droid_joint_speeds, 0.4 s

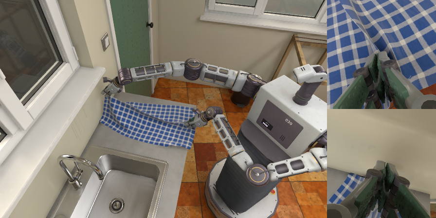R joints 99 54 -98 41 70 -58 38, 764 -759 1112, 47 -47 -75, -71 -71 0, 2. L joints 59 -17 -86 87 32 -75 49, 370 -384 939, 36 -47 -80, -79 -62 1, 2. Torso joints 363. Camera 974 276 2090, -35 -56 -75, -85 52 1

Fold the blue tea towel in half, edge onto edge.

[0.00, 0.00, 0.00, 0.00, 0.00, 0.00, 0.00, 1.00, 0.00, 0.00, 0.00, 0.00, 0.00, 0.00, 0.00, 0.96, 0.000]
